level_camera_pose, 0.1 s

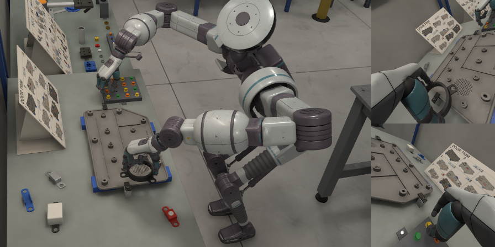R -236 1284 1739, 0 100 0, -72 0 -69, 14, tips 21 34 153, 23 81 154, 8 55 93. L -47 1215 1185, 1 100 -1, 98 -1 -21, 64, tips 22 0 153, 21 -113 154, 9 -55 79. Base. Camera 1348, 6 64 77, 100 -10 0
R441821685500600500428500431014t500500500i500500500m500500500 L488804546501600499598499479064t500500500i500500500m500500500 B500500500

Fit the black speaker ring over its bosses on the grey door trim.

L487804560500600499597500477049t500487501i501514501
